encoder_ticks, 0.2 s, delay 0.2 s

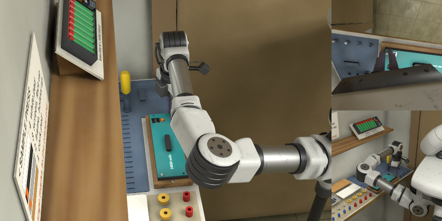R joints -6 105 81 107 73 94 69, 546 -354 42, 0 0 -100, -16 99 0, 12. Torso joints 477. Camera 899 635 1021, -23 -69 -68, -95 32 0
1977,3241,2975,3263,2883,3116,2831,12,477

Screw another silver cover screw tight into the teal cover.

1970,3291,3012,3264,2845,3064,2198,12,477
